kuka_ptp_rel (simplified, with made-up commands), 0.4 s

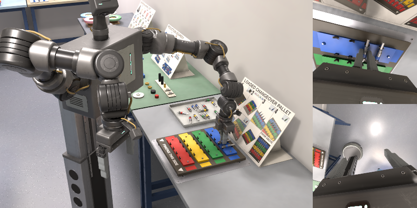R joints -26 135 29 107 -72 36 134, 452 -446 462, 0 0 -100, 0 -100 0, 110. L joints 72 47 -102 93 -65 -14 5, 475 358 55, 0 0 -100, 77 -63 0, 13. Torso joints 932. Base. Camera 977 -1086 1107, -46 74 -49, 85 52 -1

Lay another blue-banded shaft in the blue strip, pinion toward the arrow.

R: PTP_REL {A1 0.16, A2 -0.07, A3 0.01, A4 0.18, A5 -0.05, A6 -0.02, A7 0.08}
L: PTP_REL {A1 0.01, A2 -0.17, A3 -0.05, A4 0.36, A5 -0.29, A6 -0.60, A7 0.74}
L: GRIP(27.7)
